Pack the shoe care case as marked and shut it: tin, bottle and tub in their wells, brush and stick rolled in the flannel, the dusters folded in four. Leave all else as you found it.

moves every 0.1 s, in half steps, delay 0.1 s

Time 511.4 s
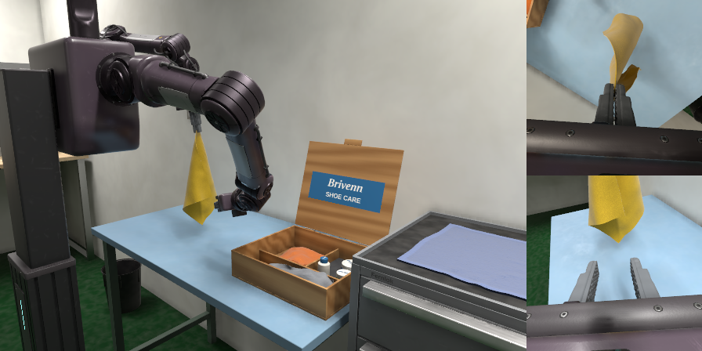C512 R469581532453534581586500550040e486501420 L443530581513599503403512523002e365449607

hold
hold
hold
hold
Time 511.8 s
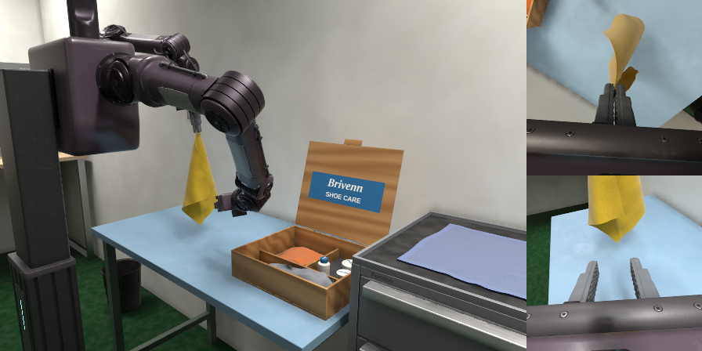C512 R469581532453534581586500550040e486501420 L443530581513599503403512523002e365449607

hold
hold
hold
hold
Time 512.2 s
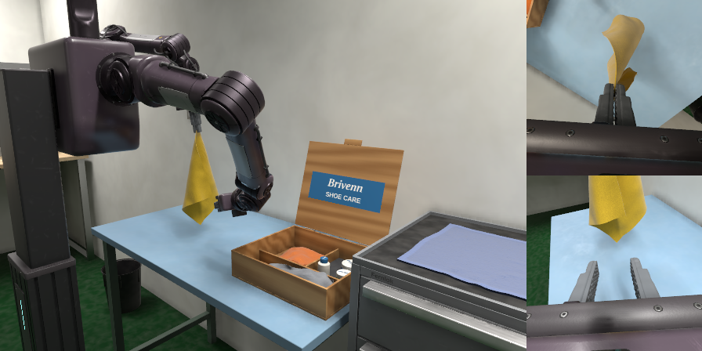C512 R469581532453534581586500550040e486501420 L443530581513599503403512523002e365449607

hold
hold
hold
hold
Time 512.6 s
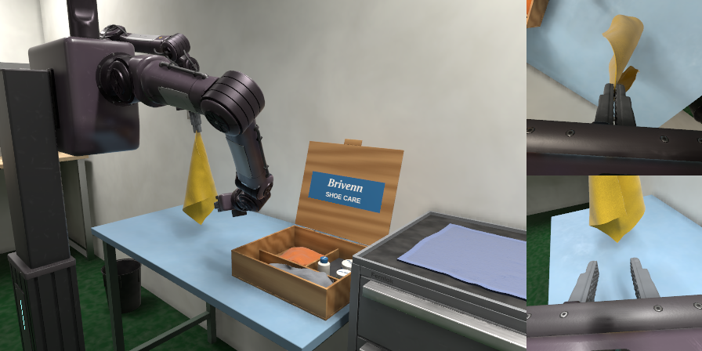C512 R469581532453534581586500550040e486501420 L443530581513599503403512523002e365449607

hold
hold
hold
hold
hold
